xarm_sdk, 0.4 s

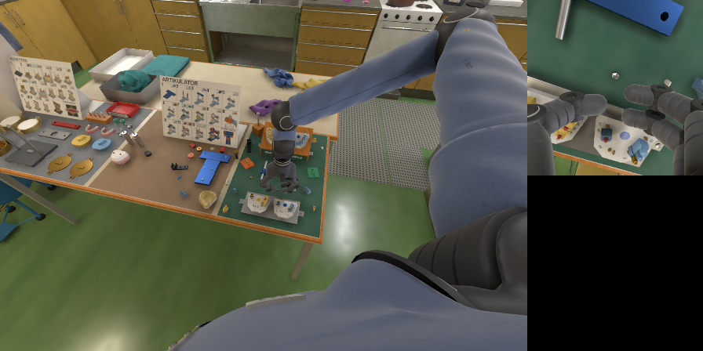R 579 -264 40, 0 1 -100, -27 -96 -1, 17, tips 0 -21 159, 15 19 160, -15 19 160. Base. Head -20 52. Camera 127 -33 788, 58 -21 -79, -34 -94 0
arm.set_servo_cartesian([579.1, -264.0, 40.1, -179.6, 0.0, -15.7])
arm.set_gripper_position(96)
arm.move_thumb(0.0, -20.7, 158.6)
arm.move_index(15.2, 19.1, 159.5)
arm.move_middle(-15.2, 18.8, 159.8)
base.move(0.0, 0.0, 0.0)
head.move(-20.0, 51.9)

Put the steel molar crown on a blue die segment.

arm.set_servo_cartesian([607.3, -270.3, 10.1, -179.6, 0.3, -9.5])
arm.set_gripper_position(94)
arm.move_index(15.2, 18.5, 159.4)
arm.move_middle(-15.2, 18.9, 159.8)
